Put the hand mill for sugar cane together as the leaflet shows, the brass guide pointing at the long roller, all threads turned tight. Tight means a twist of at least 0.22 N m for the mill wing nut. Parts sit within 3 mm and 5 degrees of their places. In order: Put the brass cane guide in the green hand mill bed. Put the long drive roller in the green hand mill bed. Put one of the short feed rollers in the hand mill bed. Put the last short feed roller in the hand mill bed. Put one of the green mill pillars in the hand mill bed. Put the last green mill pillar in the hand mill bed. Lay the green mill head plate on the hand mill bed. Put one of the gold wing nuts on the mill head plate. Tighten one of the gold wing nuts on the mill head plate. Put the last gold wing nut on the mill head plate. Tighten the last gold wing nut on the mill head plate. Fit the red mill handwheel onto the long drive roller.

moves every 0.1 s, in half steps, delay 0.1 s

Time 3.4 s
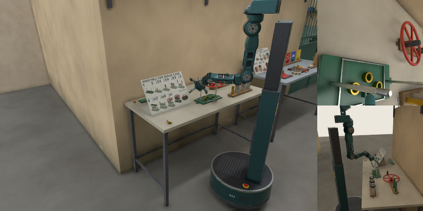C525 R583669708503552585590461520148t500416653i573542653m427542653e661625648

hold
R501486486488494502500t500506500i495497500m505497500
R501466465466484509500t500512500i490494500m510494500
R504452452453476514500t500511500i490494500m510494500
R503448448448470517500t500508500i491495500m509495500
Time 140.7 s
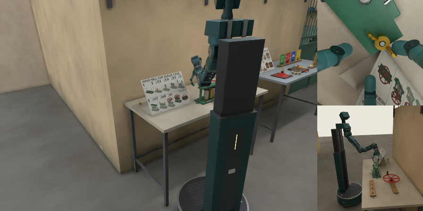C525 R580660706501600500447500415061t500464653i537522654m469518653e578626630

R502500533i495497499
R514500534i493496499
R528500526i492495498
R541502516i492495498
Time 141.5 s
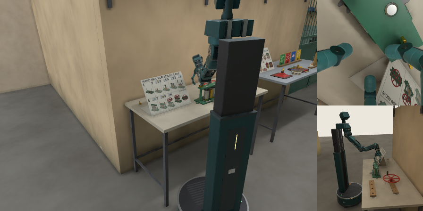C525 R586660713500600500446500416052t500464653i527515651m469518653e580621635

R502506462i505503502
R489504463i506504502
R475504470i507504503
R462508480i508505503
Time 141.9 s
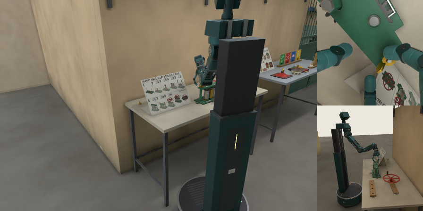C525 R588660708501600501447501415052t500464653i526515651m469518653e581626630

R460504497
R463502511i502501500
R474502523
R489500531i497498499
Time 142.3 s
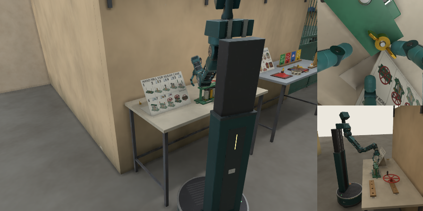C525 R580660706501600500447500415060t500464653i536521654m469518653e578626630

R502500533i495497499
R513500532i494496499
R528500526i493496499
R538502516i494496499
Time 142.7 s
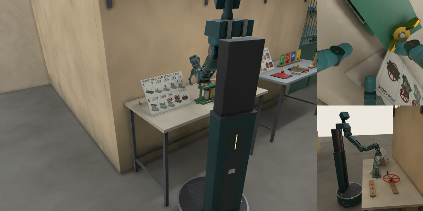C525 R578660712500600500447500415059t500464653i536521653m469518653e577621635

R542502502i495497499
R539502488i497498499
R532502476
R521504468i503502501
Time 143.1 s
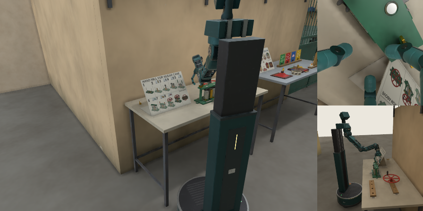C525 R585660713500600500446500416052t500464653i526515651m469518653e580621635

R513506470i506503502
R506506481i508504502
R501504490i508505502
Ri507504501
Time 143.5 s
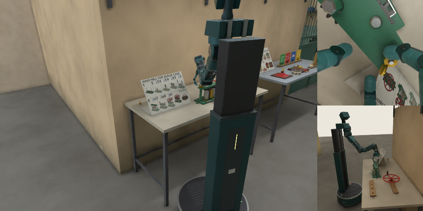C525 R588661709500600500447500415053t500464653i527516652m469518653e582625631

Ri506503501
hold
hold
R491500487
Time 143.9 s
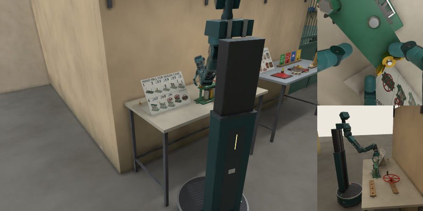C525 R588661708501600500447500415057t500464653i533519653m469518653e582625631

R479500478
R469500481
R465500494i501500500
R465500508i499500500
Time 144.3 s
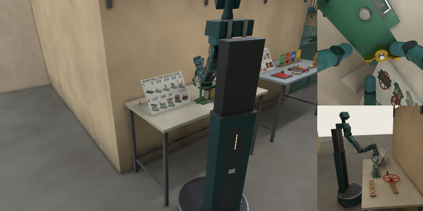C525 R585661705501600500447500415058t500464653i534520653m469518653e580627629

R470500521i498499500
R480500529i496498500
R494500535i495497499
R509500534i494496499
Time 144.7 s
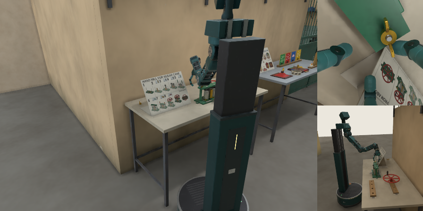C525 R579661708501600500447500415060t500464653i537521654m469518653e577624632

R521500530i493496498
R534500520i494496499
R541500507i495497499
R540500494
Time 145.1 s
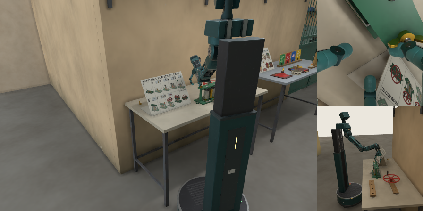C525 R581661714500600499447500415056t500464653i531518652m469518653e578620636

R535502481
R526504472i501501500
R515506465i505503501
R500506463i508505502
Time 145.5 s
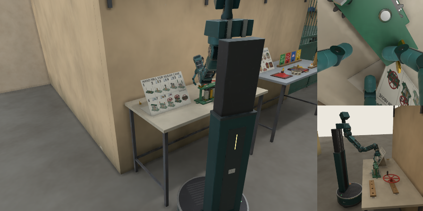C525 R586660711500600500447501415050t500464653i523513650m469518653e581623633

R484506466i510506503
R467506473i512507504
R451506481i513508504
R458504498i507504502
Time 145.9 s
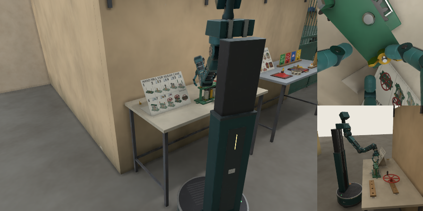C525 R586661706501600500447501415055t500464653i530518652m469518653e580627629

R471502509
R484502516i498499500
R492500518i494497499
R493500513i491495499
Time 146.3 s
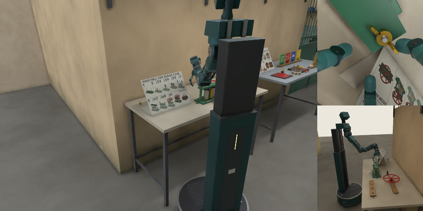C525 R579661707501600500447500415064t500464653i542524654m469518653e577626630

Ri487492498
Ri484491497
Ri483490497
Ri481489496
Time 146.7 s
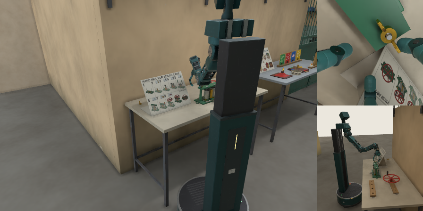C525 R578661708501600499447500415064t500464653i542524654m469518653e577625631

Ri480489496
R498500513i480488495
R497498520i479488495
R497498524i479488494
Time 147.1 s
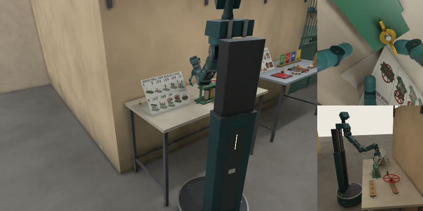C525 R578661707501600499447500415061t500464653i538522653m469518653e577625631

R500498525i477487494
R501498522i476486493
R503498519i475486492
Ri474485492
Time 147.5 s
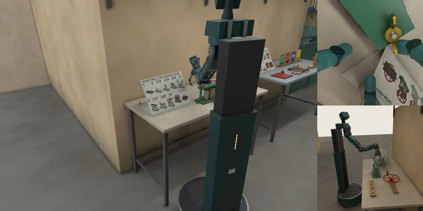C525 R578661709501600498446499416061t500464653i539522653m469518653e577623633

Ri473484491
R500496516i471484490
R494496506i470483490
R489494497i470483489
R488494500i471483488
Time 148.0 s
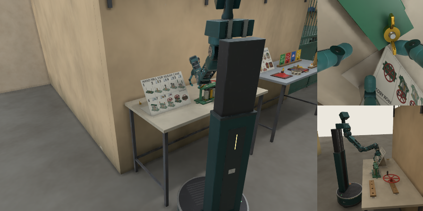C525 R578661708501600499446499416060t500464653i536521653m469518653e577624632

R488494507i473484488
hold
R488494511
R488492511t500504500i488493496m503498500
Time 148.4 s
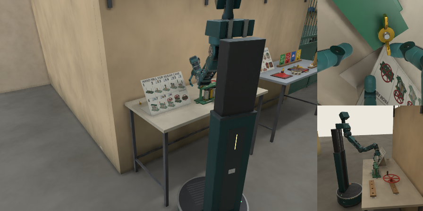C525 R578661707501600499447500416056t500464653i531518652m469518653e576625631

R489478513t500505500i497498499m505497500
R492462511505500502500t500503499i494496499m505497499
R502456499519502501500t500511496i480489493m515491494
R510462481530502502500t500522491i468482485m527484486
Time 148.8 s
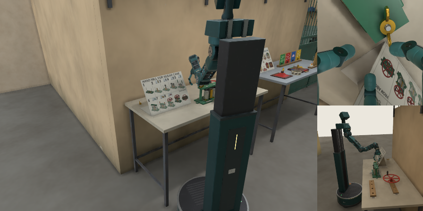C525 R576657708500600501447501415050t500468652i531518653m473516652e576624632

R518478458542502502500t500523491i472484485m527485485
R521490447550502500500t500490504i513507506m488507506
R523498442551504502500
R518500449545504503500
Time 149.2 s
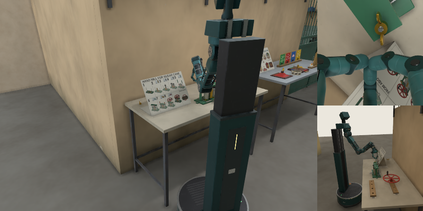C525 R579652702499595530445525420005t500486646i508504644m492505645e578637615

R511500471528502501500
R504502491t500500499
Rt500501500
Rt500500501
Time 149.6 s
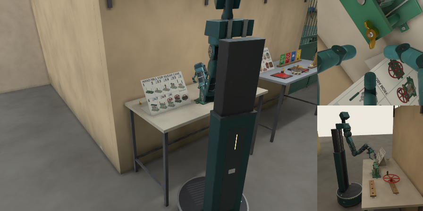C525 R582651696499586551444541428044t500470652i526515652m474515653e581645599

Rt500499501
hold
R501498497
hold
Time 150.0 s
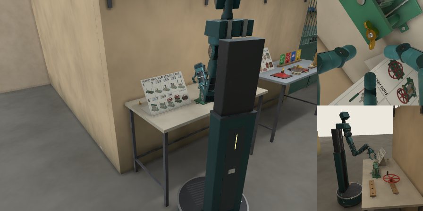C525 R582651696499587550444541428044t500469653i526515652m474515653e581645599

hold
hold
B498500503
B492500512
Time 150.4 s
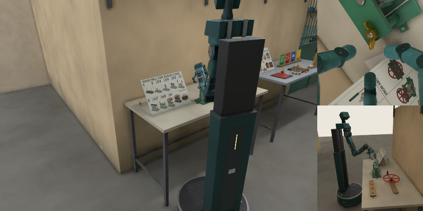C525 R582651695499587550444541428044t500469653i526515652m474515653e581645599

B485500524
R499496494 B477499537
B470499547
B463498556
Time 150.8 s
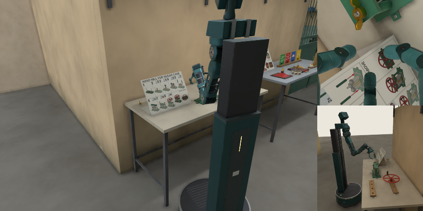C525 R572651687495587550450541424044t500469653i526515652m474515653e580645593

R501500497 B459498564
R499500498 B455497570
B452497574
B450496577
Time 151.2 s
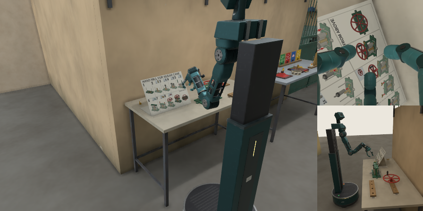C525 R553651664485587548466541415044t500469653i526515652m474515653e579645574

B450496577
B451496575
B453497570
B457497565
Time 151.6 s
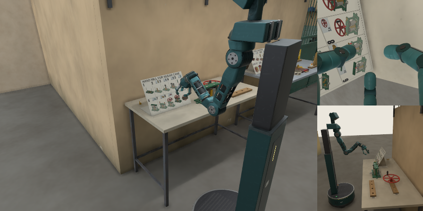C525 R537651632474587543487541410044t500469653i526515652m474515653e583645551

B461498559
B467498551
R499502503 B473498541
R500502504 B481499530
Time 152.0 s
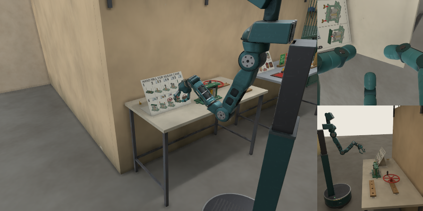C525 R531651606467586538502541409044t500469653i526515652m474515653e590645533

B488499517
B496499508
R497502504 B503499507
B510500514
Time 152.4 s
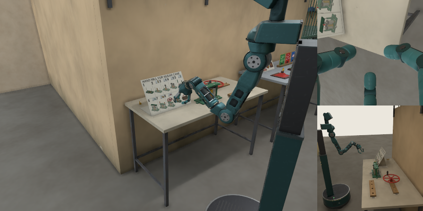C525 R530651600466586537506541409044t500469653i526515652m474515653e594645528

B515500526
B521500537
B527501546
B533501555
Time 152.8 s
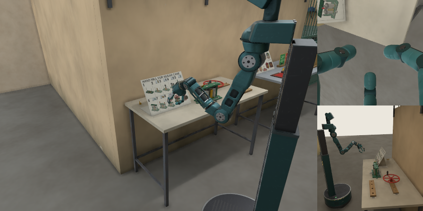C525 R517651596463586534513541410044t500469653i526515652m474515653e587645529

R495502498 B537502561
B541502568
B544503573
B547504578
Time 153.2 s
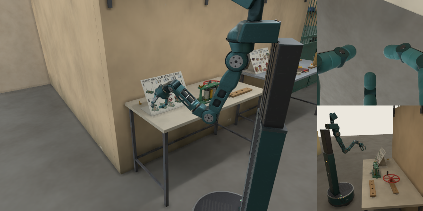C525 R486651581458587527529541413044t500469653i526515652m474515653e569645527

B550504582
B552504582
B552504583
B552505584
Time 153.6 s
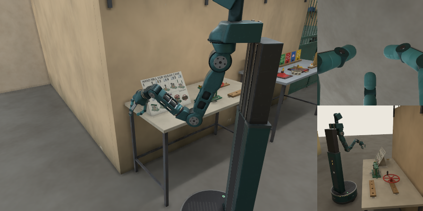C525 R451651553453587516549541423044t500469653i526515652m474515653e545645521

B551505582
B550504577
B548504573
B544504570
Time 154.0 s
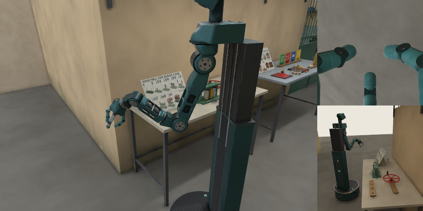C525 R424651516450587504566541437044t500469653i526515652m474515653e522645508

B540504563
B537503555
B533503547
B527502539
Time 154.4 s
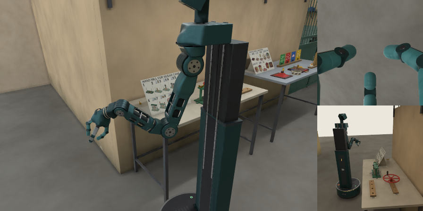C525 R409651484450587494577541451044t500469653i526515652m474515653e507645494

B521502530
R502498504 B515501522
B509501514
R503498505
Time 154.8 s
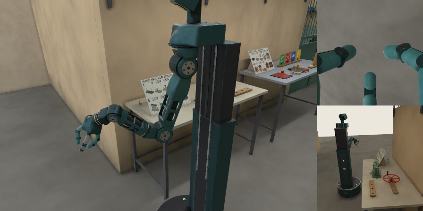C525 R404652468451587490581541458044t500469653i526515652m474515653e499645485

B502501500
B504501494
B507501487
B511501479
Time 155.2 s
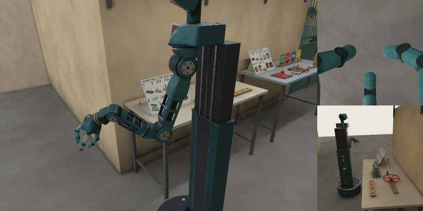C525 R403651469451586490580541457044t500469653i526515652m474515653e498645485

B514501473
B517501466
R499500503 B519500459
B522500452
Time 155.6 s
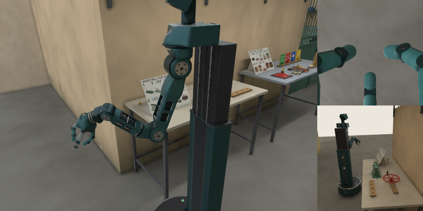C525 R395651477450587494577541451044t500469653i526515652m474515653e492645485

B524500447
B527499441
B530499434
B533498430
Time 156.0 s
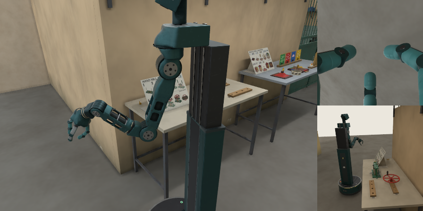C525 R383651493450587501569541441044t500469653i526515652m474515653e481645488

B534498425
R499500503 B536497422
B538497419
R499500503 B540496417
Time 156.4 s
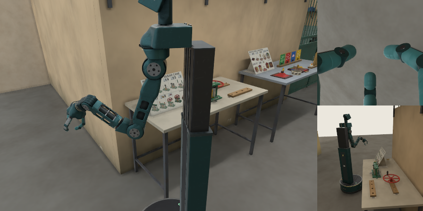C525 R371651520451587511556541428044t500469653i526515652m474515653e466645494

B541496415
B543495414
B544495414
B545495414
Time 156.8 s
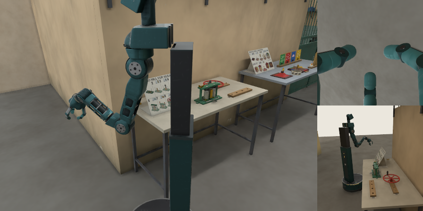C525 R363651554455587523537541417044t500469653i526515652m474515653e449645506

B545495414
B546495413
B546495414
B546495415
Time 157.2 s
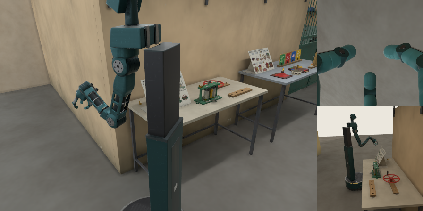C525 R364651592463587533514541410044t500469653i526515652m474515653e435645523

B545495416
B545495417
B545495419
B544495421
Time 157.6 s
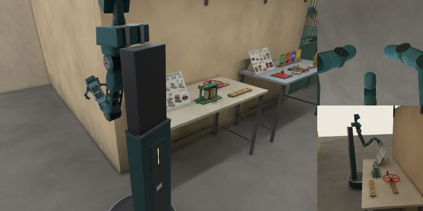C525 R375651628473587542490541409044t500469653i526515652m474515653e426645543

B542495423
B541496425
B540496428
B539496429
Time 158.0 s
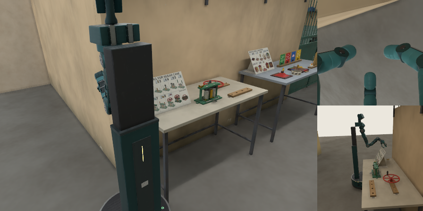C525 R393651658484587547469541414044t500469653i526515652m474515653e422645564

B537496433
R500500500 B535496438
B532497443
B530497448
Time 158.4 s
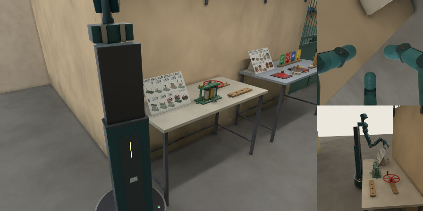C525 R415651681494587550451541423044t500469653i526515652m474515653e423645583

B528497452
B526498458
B523498465
R499500498 B521498468
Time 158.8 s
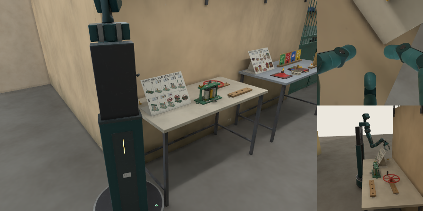C525 R434651694502587550439541432044t500469653i526515652m474515653e426645596

B518499472
R499498498 B515499478
B512499481
B509499484
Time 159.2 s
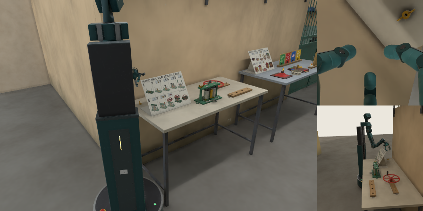C525 R446651701507587550433541438044t500469653i526515652m474515653e429645605

R497500499 B506499489
B503499494
hold
hold
